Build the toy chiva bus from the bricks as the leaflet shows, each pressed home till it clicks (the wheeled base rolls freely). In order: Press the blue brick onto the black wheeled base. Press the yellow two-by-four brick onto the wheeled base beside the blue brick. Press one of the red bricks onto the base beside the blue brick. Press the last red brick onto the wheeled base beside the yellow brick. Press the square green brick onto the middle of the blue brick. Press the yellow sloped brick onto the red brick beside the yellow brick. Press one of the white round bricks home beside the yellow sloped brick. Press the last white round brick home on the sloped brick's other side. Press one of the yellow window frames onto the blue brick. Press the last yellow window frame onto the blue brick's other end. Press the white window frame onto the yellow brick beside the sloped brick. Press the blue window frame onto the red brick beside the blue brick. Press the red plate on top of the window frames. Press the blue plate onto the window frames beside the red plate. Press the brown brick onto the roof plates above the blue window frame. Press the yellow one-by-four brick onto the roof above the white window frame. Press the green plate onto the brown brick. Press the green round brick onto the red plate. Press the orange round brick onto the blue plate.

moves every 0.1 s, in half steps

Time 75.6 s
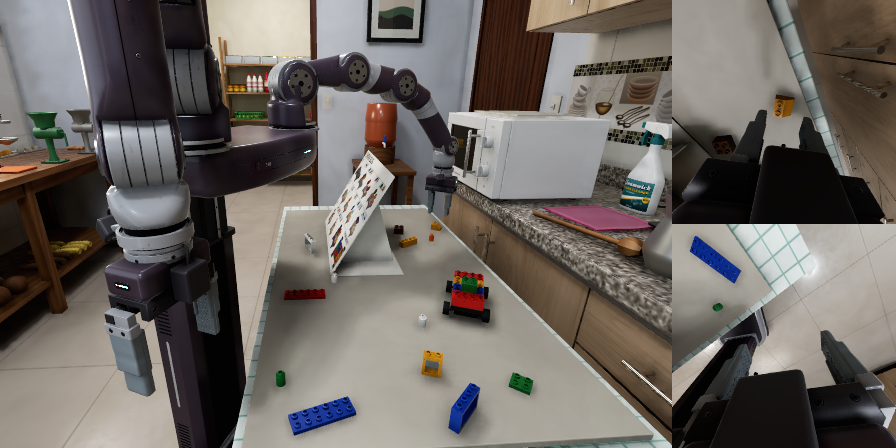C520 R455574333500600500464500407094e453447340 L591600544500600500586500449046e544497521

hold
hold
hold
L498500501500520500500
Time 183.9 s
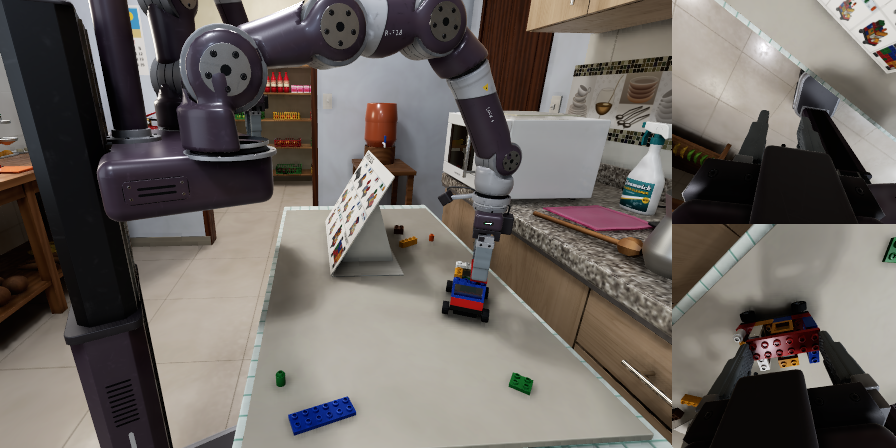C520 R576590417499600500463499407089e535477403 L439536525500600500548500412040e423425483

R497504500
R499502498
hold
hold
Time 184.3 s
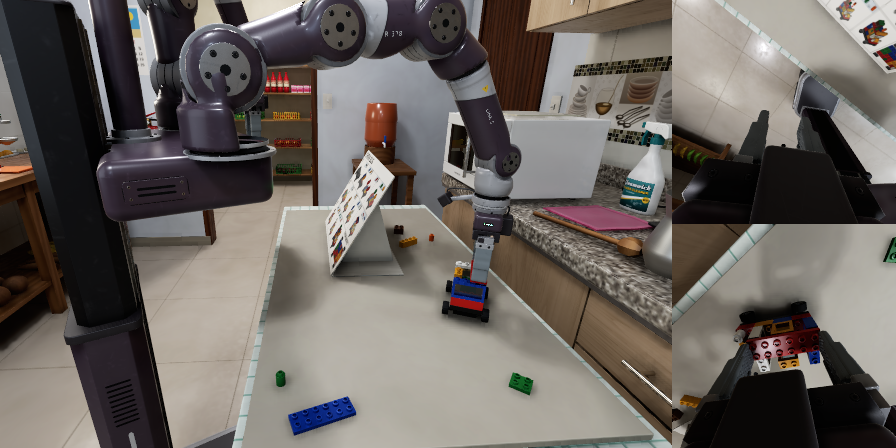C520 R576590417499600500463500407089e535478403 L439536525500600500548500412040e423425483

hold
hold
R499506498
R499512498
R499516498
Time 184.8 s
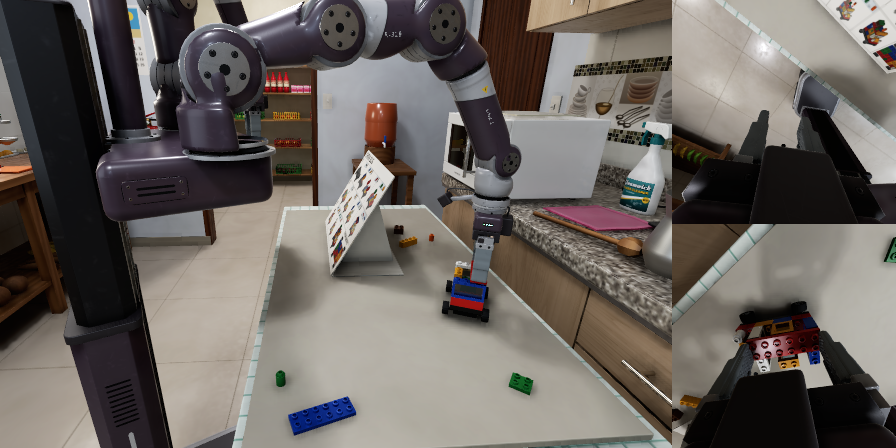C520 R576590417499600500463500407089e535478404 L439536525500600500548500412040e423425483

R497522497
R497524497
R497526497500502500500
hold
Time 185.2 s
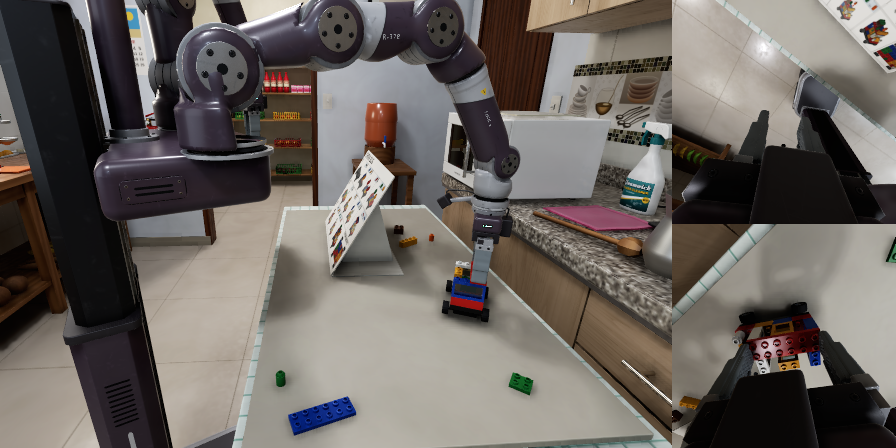C520 R576591417500600500463500407089e536480404 L438536525500600500548500412040e424425483

hold
hold
R496516495
R496506495
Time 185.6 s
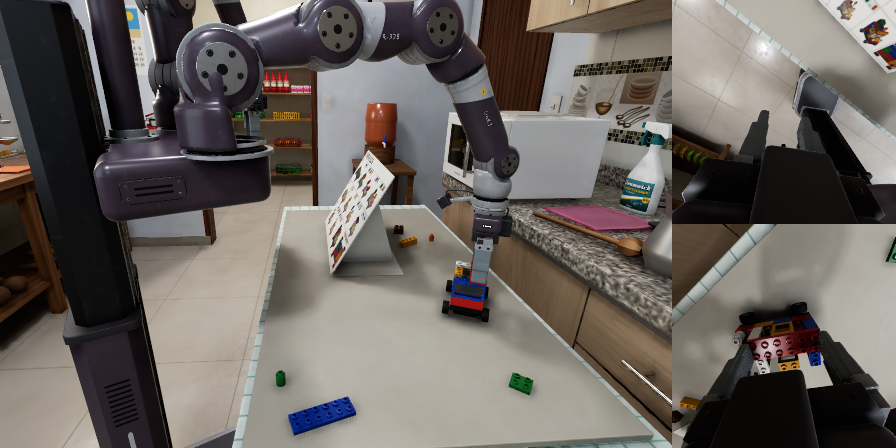C520 R576591418500600500463500407089e536479404 L438536525500600500548499412040e424425483

R497500497
R499498498501500502510
R499496498
hold
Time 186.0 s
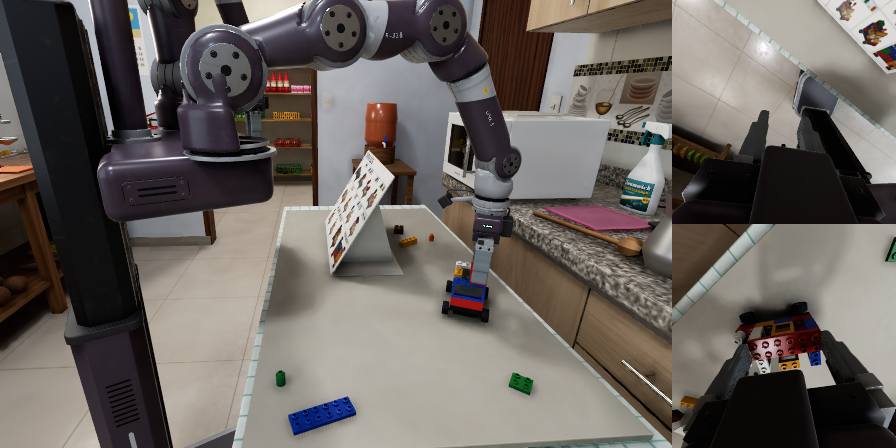C520 R576591417499600500463500407094e535478403 L439536525500600500548500412040e423425483

hold
R499498498
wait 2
R492474491
R483456478499504498500
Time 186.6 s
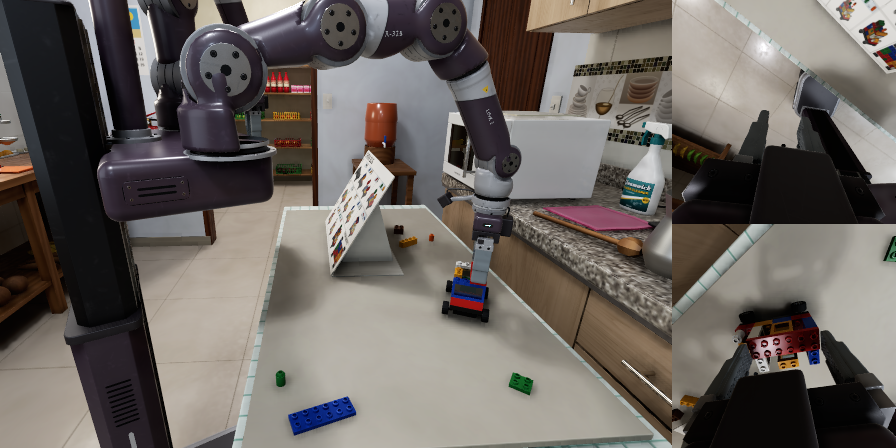C520 R576589416499600500462500407094e535476403 L439536525500600500548500412040e423425483

R464468449499508498500
R446490422500512500500
R439502408501514502500
R436506405500514500500
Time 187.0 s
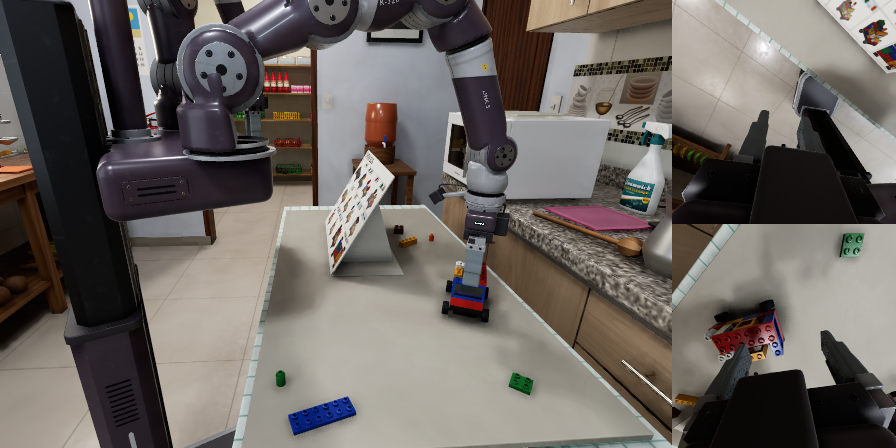C520 R566585402500600501455500411094e533466395 L439536525500600500548500412040e423425483

R436506405498514501500
R436506407498514501500
R434506406498514501500
R434506406498514501500
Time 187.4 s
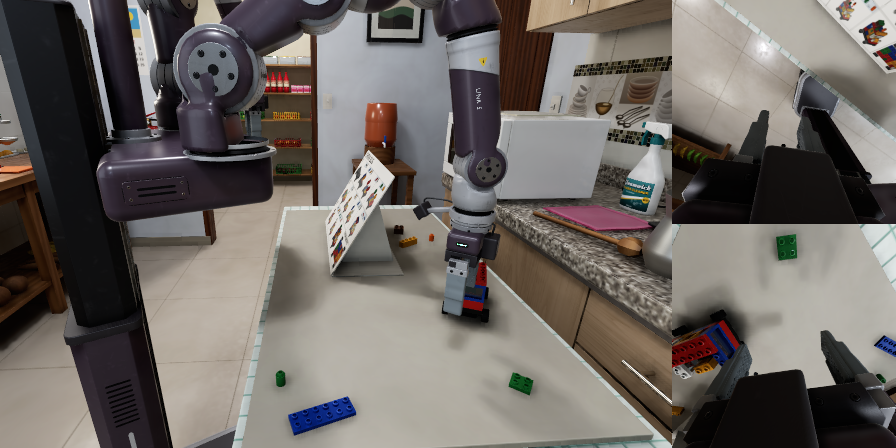C520 R553587382500600500446500416094e532462381 L439536525500600500548500412040e423425483

R436506407500514500500
R437508406500514500500
R436508405498514501500e488500415 Le500502500
R433506404497514500500e481500411
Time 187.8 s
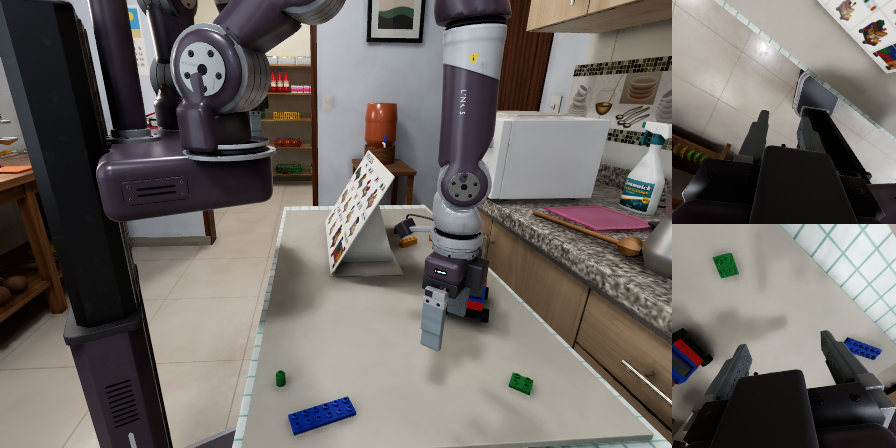C520 R540588362499600501438500422094e529462364 L439536525500600499548500412040e423425483

R434506406499514498500e471504409
R434508406500514500500e461506406
R434506406500514500500e457506408
R436506405500514500500
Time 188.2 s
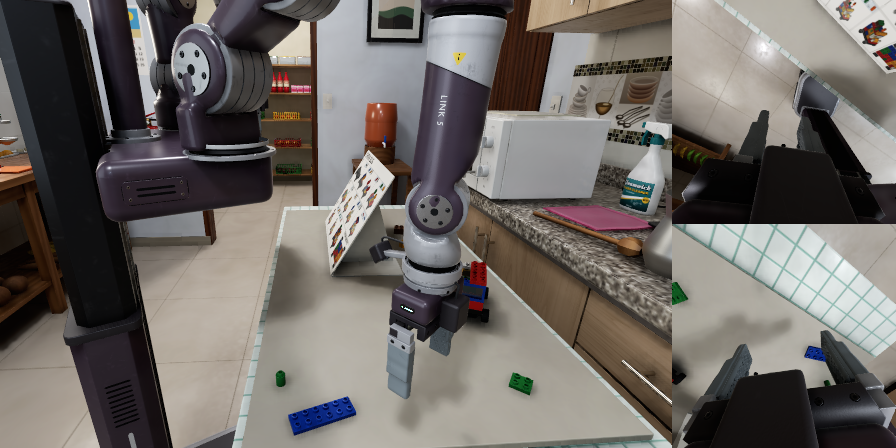C520 R527590342500600501430500429094e522462344 L439536525500600500548500412040e423425483

R439506405498514501500
R437508406498514501500
R439510408497514500500
R437512406497514500500
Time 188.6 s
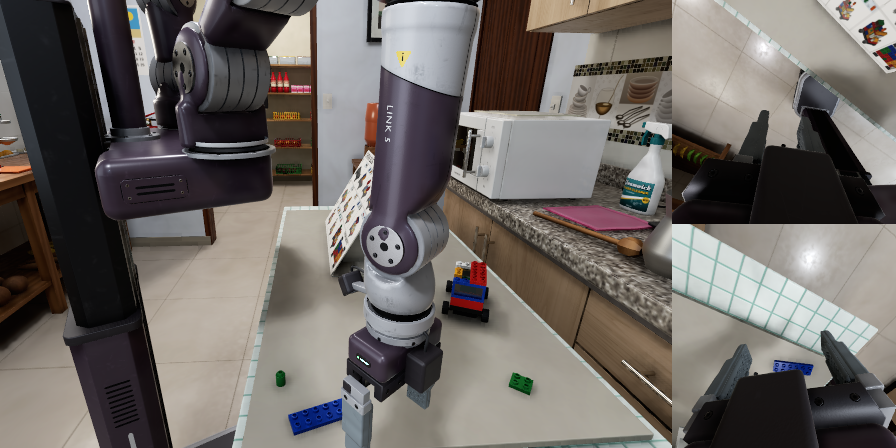C520 R514592323500600501423500436094e509465327 L439536524500600500548500412040e424425483

R439514405498514501500
R439516405500514500500e427526449 Le500502500
R439518405500514500500
R440518409499514498500
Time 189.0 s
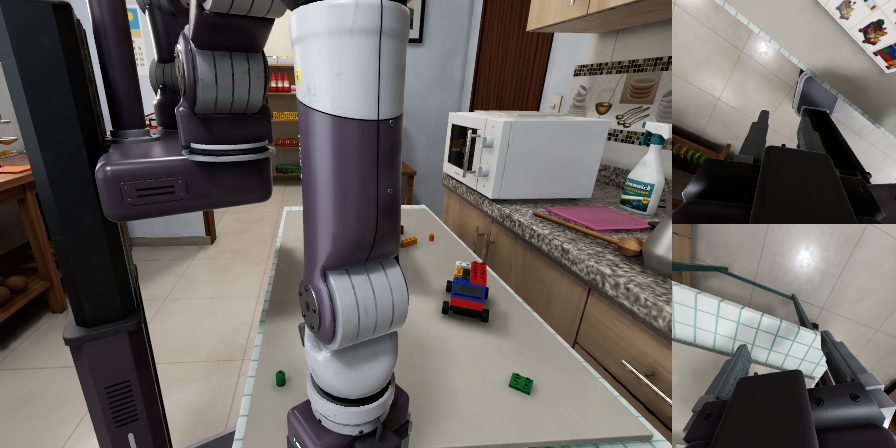C520 R501596303500600501417501444094e494470315 L439536524500600500548500412040e423425483

R449516425497512500500
R462514443498508501500
R479508470498504501500
hold
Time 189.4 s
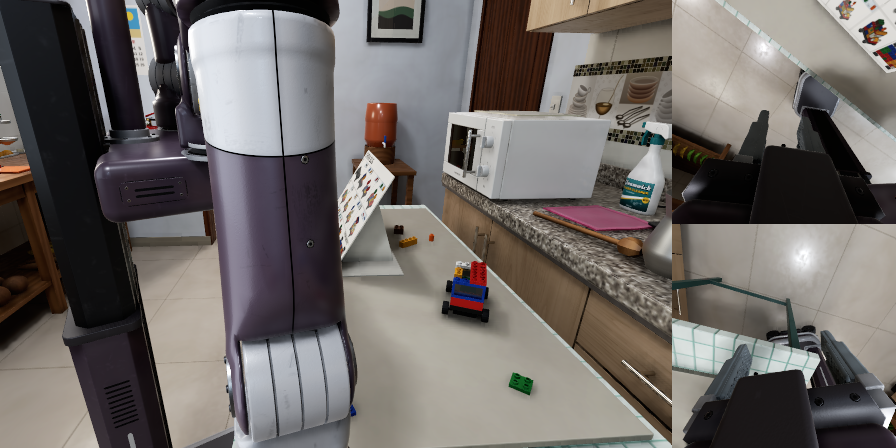C520 R493599291500600501414501449094e486474309 L439536524500600500548500412040e423425483

hold
hold
hold
R498498501
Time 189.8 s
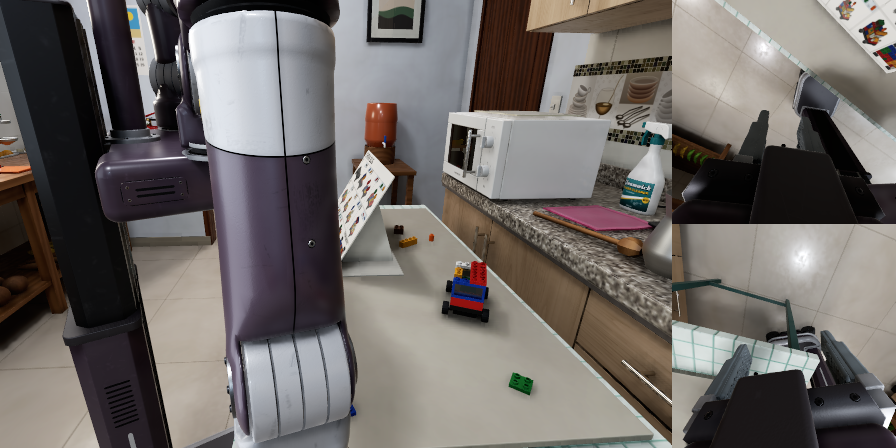C520 R493599291500600500414500450094e486474309 L439536524500600500548500412040e423425483

R500498503
hold
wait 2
B502502499
B508508496
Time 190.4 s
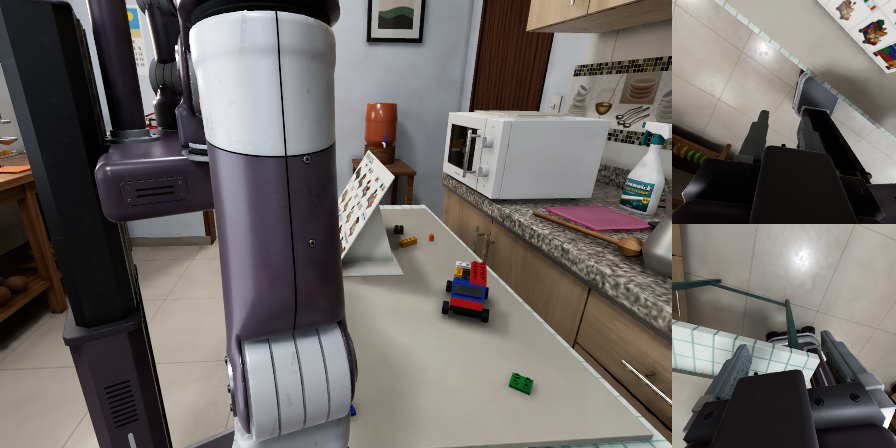C520 R493599291500600500414500450094e486474310 L439536524500600500548500412040e424425484

B516517492
B524526488
B531534485
B537540482
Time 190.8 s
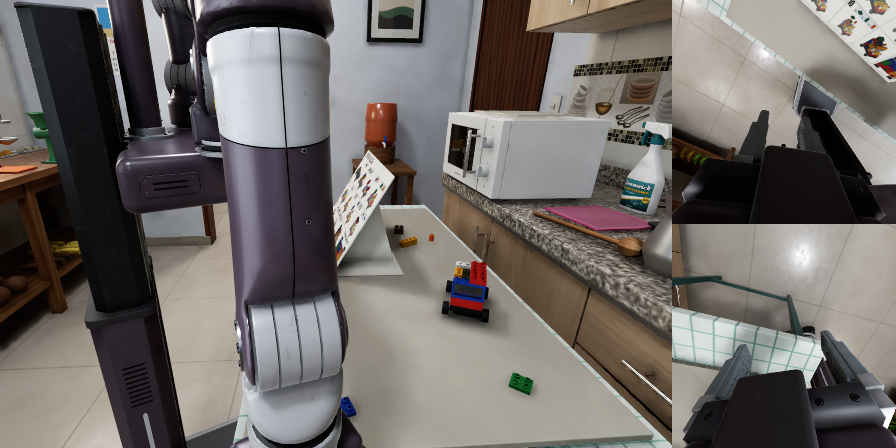C520 R492599302500600500412500453094e486474321 L446536537500600500545500410040e429425498

B542545480
B545547478
B545547478
B544546479
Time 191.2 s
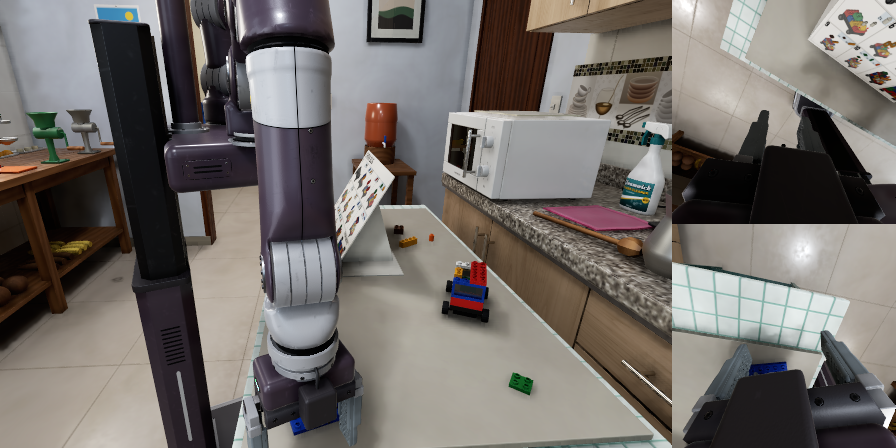C520 R492599325500600500409500458094e487474344 L461536563500600500539500408040e442425523

B541544480
B537539482
B531533484
B525526488
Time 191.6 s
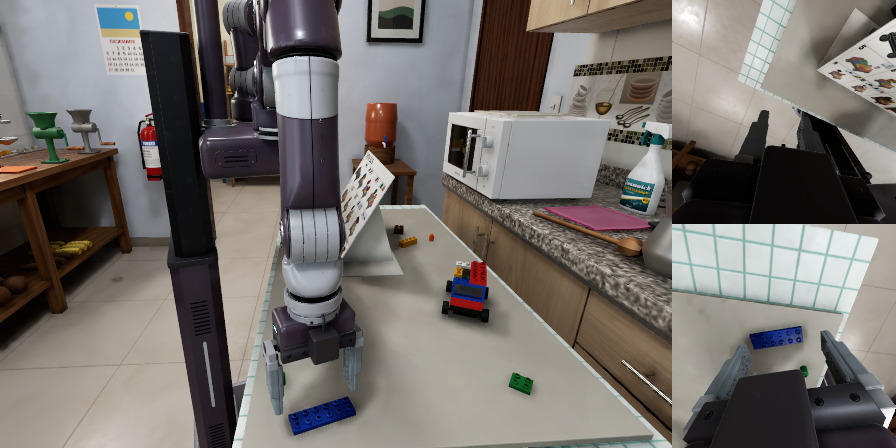C520 R493598345500600500407500463094e489474363 L475536584500600499534499406040e454425545

B517518492
B508509496
hold
hold
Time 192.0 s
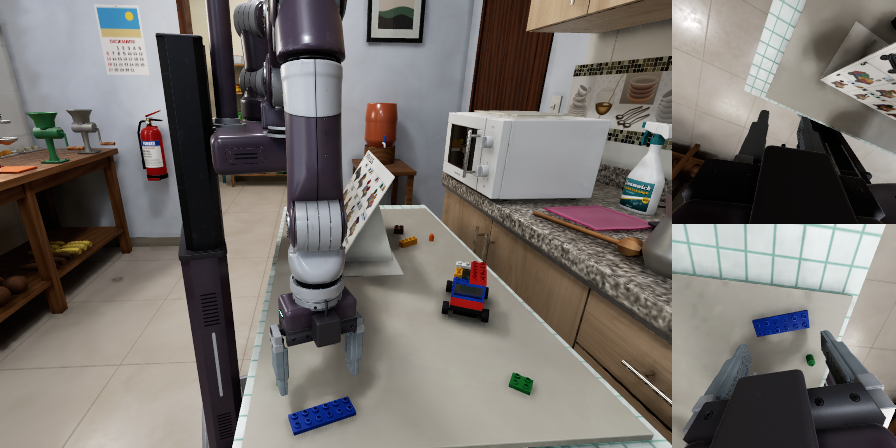C520 R494598350500600500406500465094e490474369 L480536590500600499532499405040e457425551

hold
hold
hold
hold
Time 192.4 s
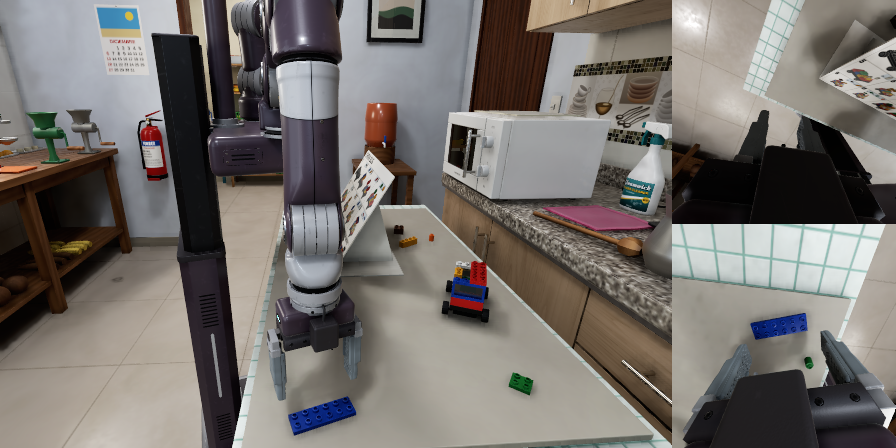C520 R494599349500600500406500465094e490474369 L479536588500600500532500405040e457425551

hold
hold
R502518499
R506536500
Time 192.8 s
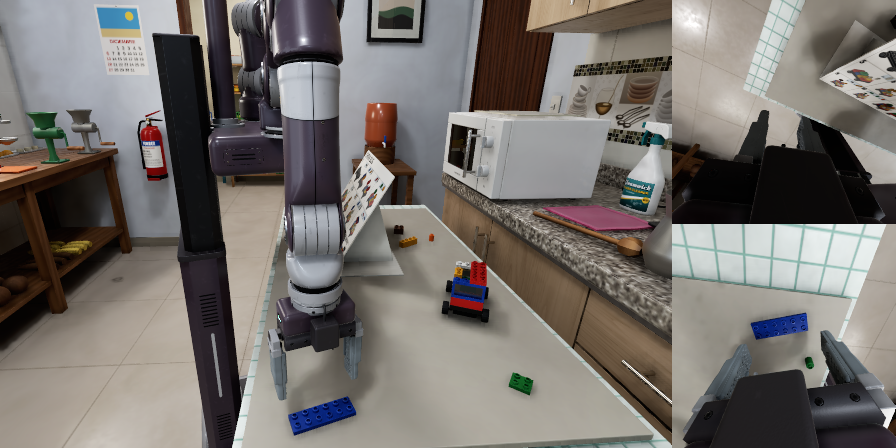C520 R494600349500600500406500465094e490476368 L479536589500600500532500405040e457425551

R507548502
R507550499
R506544500
R503534500
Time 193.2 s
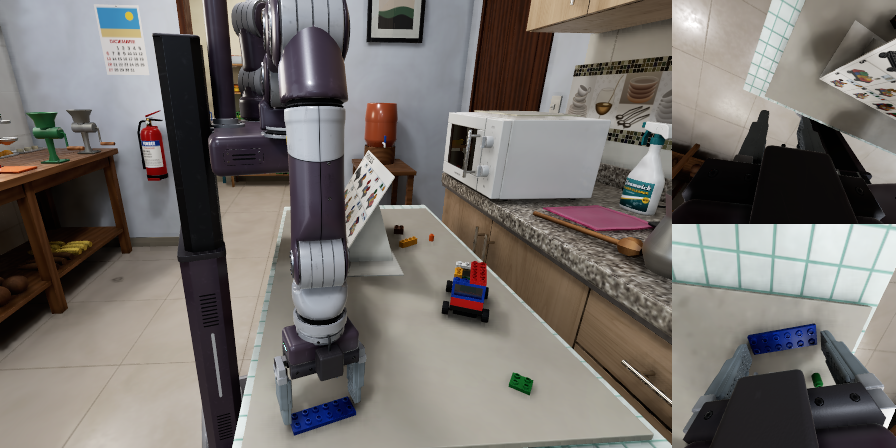C520 R495611349500600501406500465094e492486367 L479536588500600500532500405040e457425551

R501516502
R500504503
R498498501498500501485
hold
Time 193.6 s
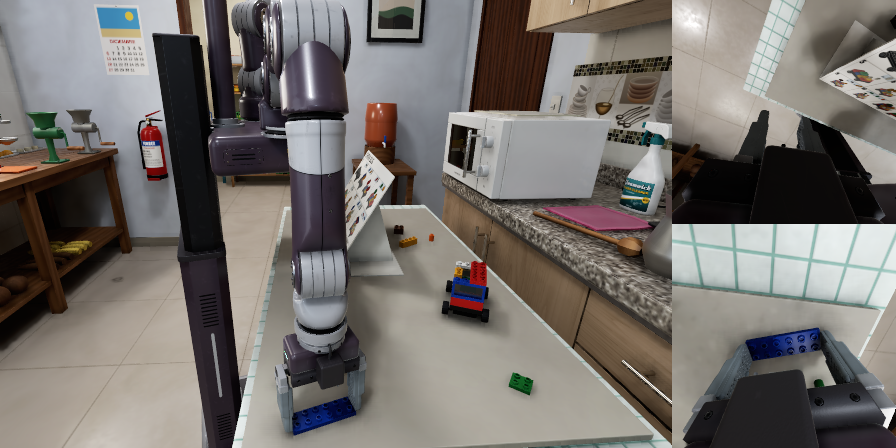C520 R495613349500600500406500465088e492488366 L479536589500600500532500405040e457425551

R501498502500500500500
hold
hold
R498498501
hold
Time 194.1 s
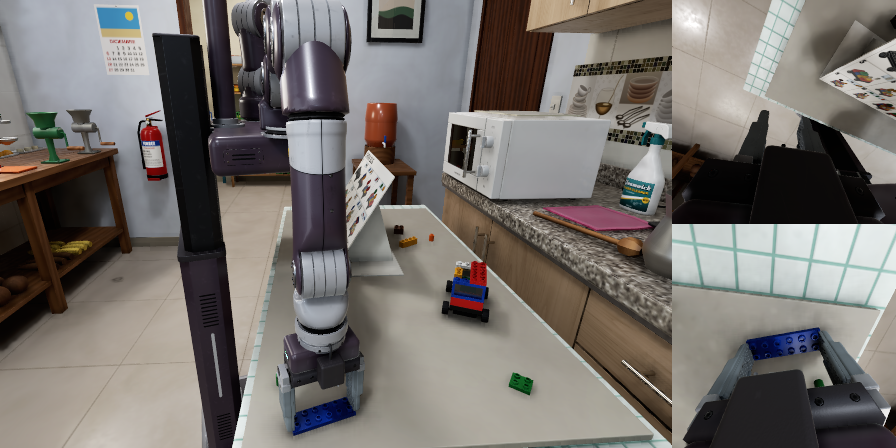C520 R495613349500600500406500465089e492488366 L479536588500600500532500405040e457425551

hold
hold
R507472508500498500500
R517448517500496500500
R539448543500488500500
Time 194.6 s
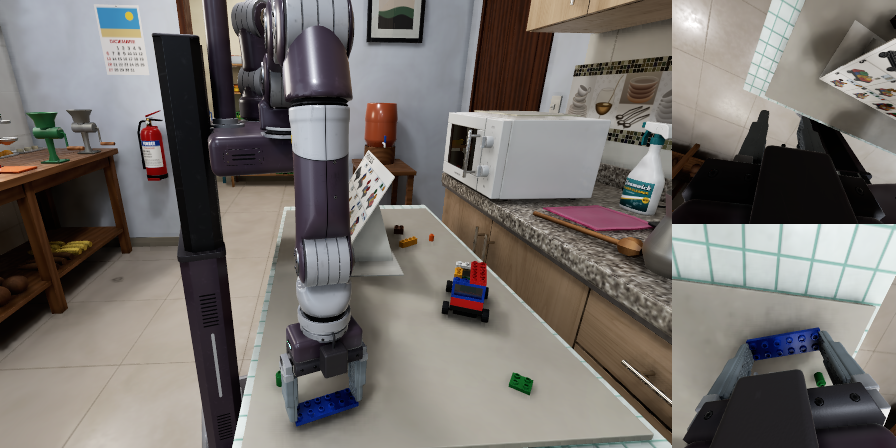C520 R497608350500600500407500463089e493483368 L479536588500600500532500405040e457425551

R562458565500478500500
R577464576500474500500
R579466579502474499500
R579468579503474500500
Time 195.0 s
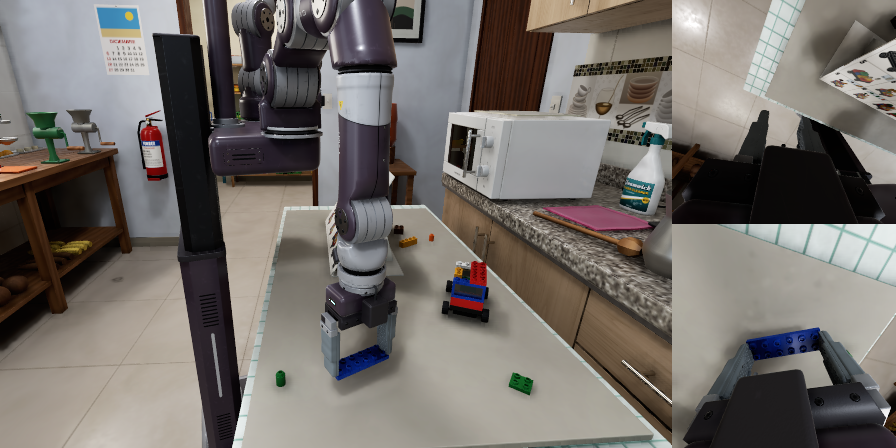C520 R511600365500600499415500448089e507473375 L479536589500600500532500405040e457425551

R578468581501474502500
R578466578500474500500e567468569 Le500498500
R578466578500474500500
R579466579501474502500
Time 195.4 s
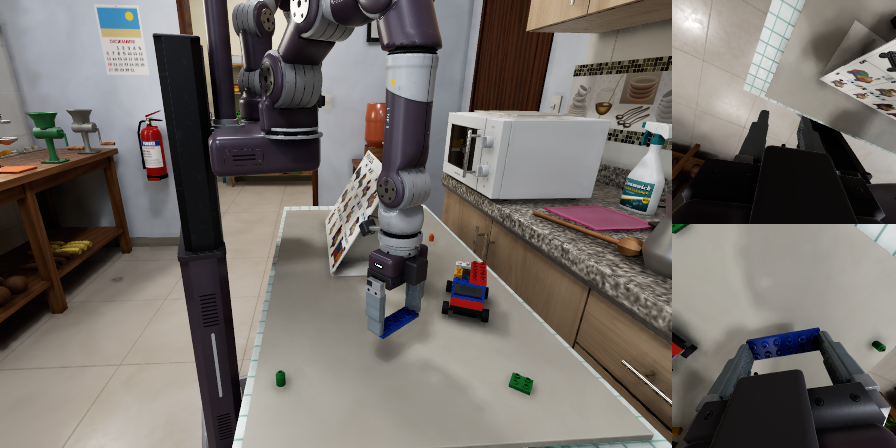C520 R528593381500600500426500433089e521466389 L479536589500600500532500405040e457425551

R580466577501474502500
R580468577500474500500
R579470579500474500500
R579474579500472500500
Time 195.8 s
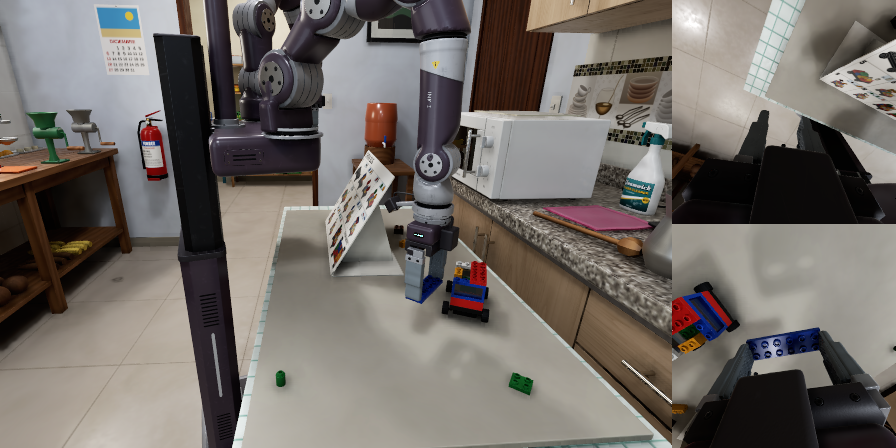C520 R544587398500600499440500420089e533460405 L479536589500600500532500405040e457425551

R581480581502472499500
R581490581502474499500
R578496578502476499500
R565502566502480499500
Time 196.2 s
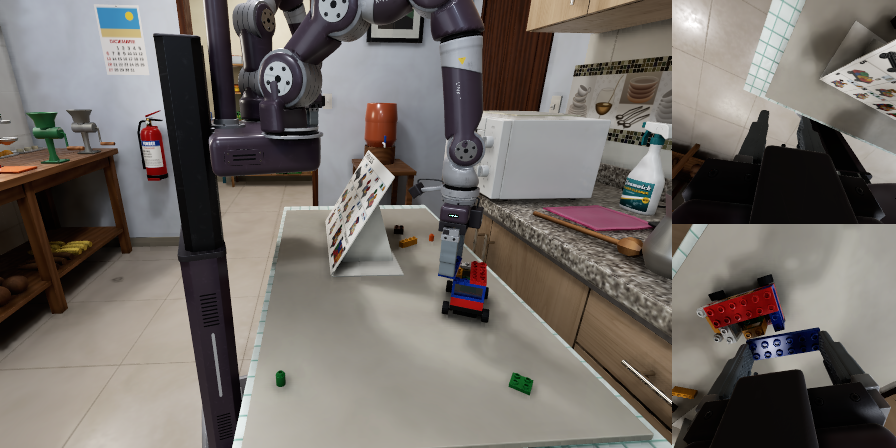C520 R561584414500600499456499410089e541460421 L479536589500600500532500405040e457425551

R548506549502486499500
R524506527502492499500
hold
R498498501
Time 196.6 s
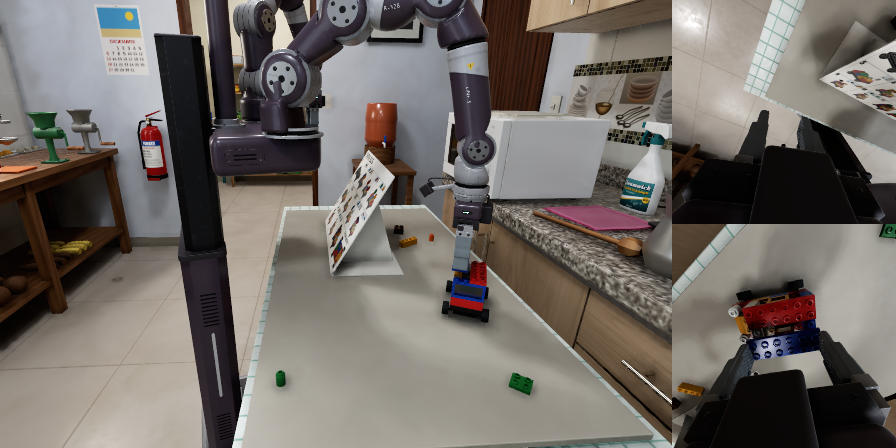C520 R567585421500600500463500407089e544462426 L479536589500600500532500405040e457425551

hold
R500500500
R503506497
R505510496
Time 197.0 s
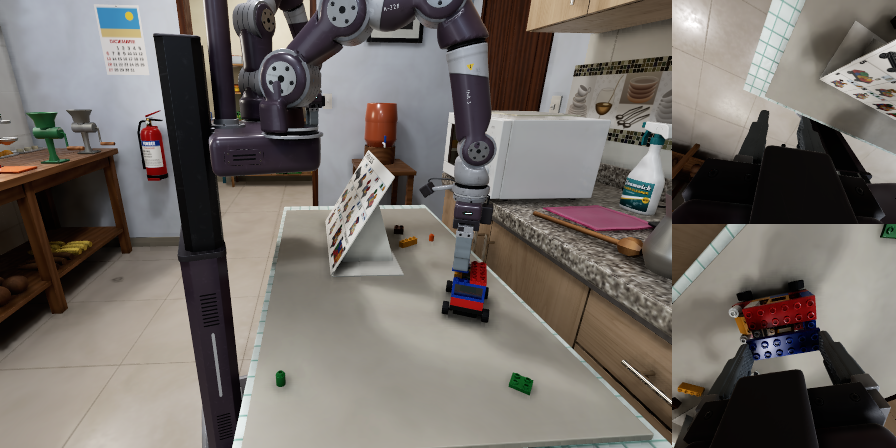C520 R567586421500600500463500407089e544463426 L479536589500600500532500405040e457425551

R502512496
R500512497500500500500
R499508498
R500504500
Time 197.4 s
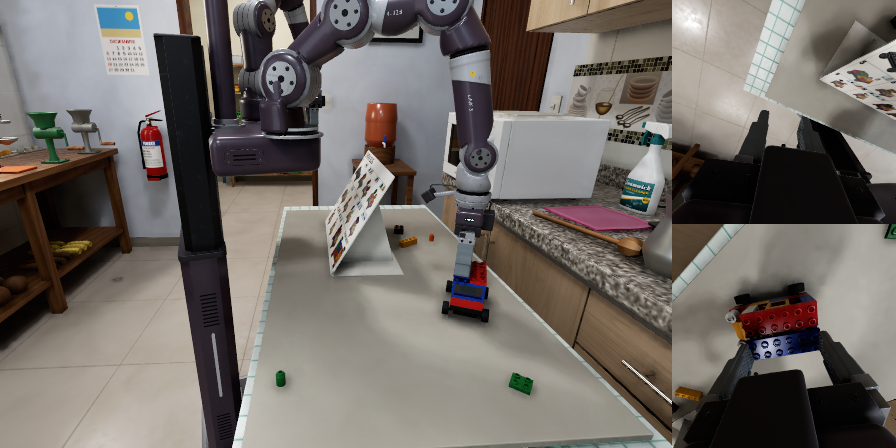C520 R568589420500600500463500407089e546465426 L479536589500600500532500405040e457425551

hold
hold
R497498500
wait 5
R496498498
hold
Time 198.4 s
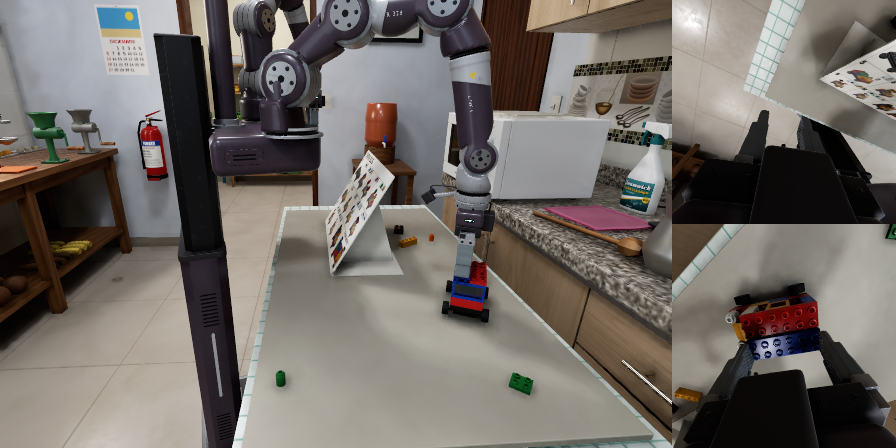C520 R568589420500600500463500407089e546466426 L479536589500600500532500405040e457425551

hold
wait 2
R500500500
R499502498
R499504498
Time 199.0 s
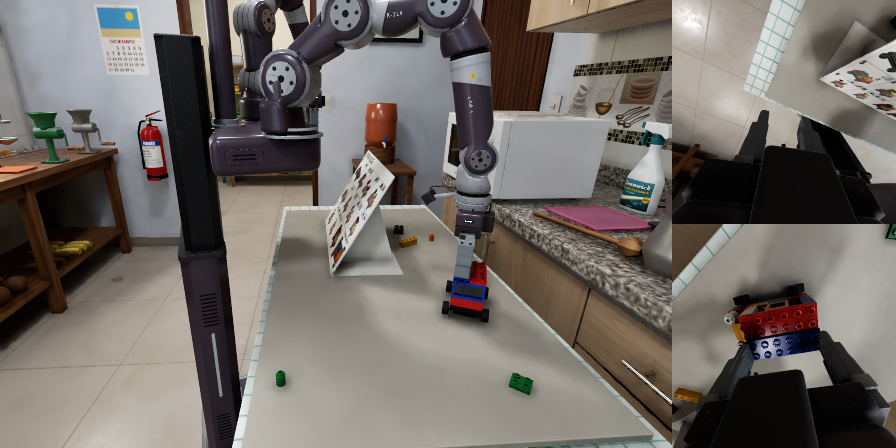C520 R568590420500600500463500407089e546466425 L479536589500600500532500405040e457425551

R497504500
R497502500
R497504500
hold
